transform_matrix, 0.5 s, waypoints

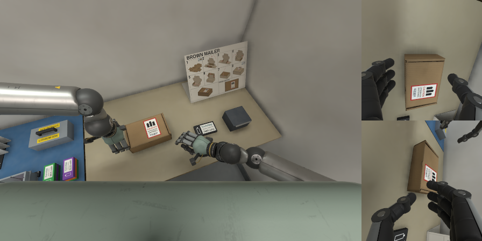R 373 -8 163, 38 75 -54, 45 36 82, 20, tips 0 -19 145, 23 18 147, 0 18 147, -23 18 146. L 392 279 192, 24 13 -96, 90 35 27, 100, tips 0 59 145, 23 -58 147, 0 -58 147, -23 -58 146. Base. Head 0 60. Camera 122 -1 812, 50 0 -87, 0 -100 0
right matrix: -0.806 0.452 0.382 0.373 0.556 0.358 0.750 -0.008 0.203 0.817 -0.540 0.163; gripper: 0.020; thumb: 0.000 -0.019 0.145; index: 0.023 0.018 0.147; middle: 0.000 0.018 0.147; ring: -0.023 0.018 0.146
left matrix: -0.370 0.897 0.241 0.392 0.928 0.348 0.131 0.279 0.033 0.272 -0.962 0.192; gripper: 0.100; thumb: 0.000 0.059 0.145; index: 0.023 -0.058 0.147; middle: 0.000 -0.058 0.147; ring: -0.023 -0.058 0.146
base: 0.000 0.000 0.000
head: 0.001 1.046

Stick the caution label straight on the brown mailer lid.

right matrix: -0.806 0.452 0.382 0.372 0.556 0.359 0.750 -0.007 0.202 0.817 -0.541 0.163; thumb: 0.000 -0.020 0.145; ring: -0.023 0.019 0.146
left matrix: -0.370 0.897 0.242 0.391 0.929 0.348 0.131 0.281 0.033 0.273 -0.961 0.192; middle: 0.000 -0.059 0.146; ring: -0.023 -0.059 0.147
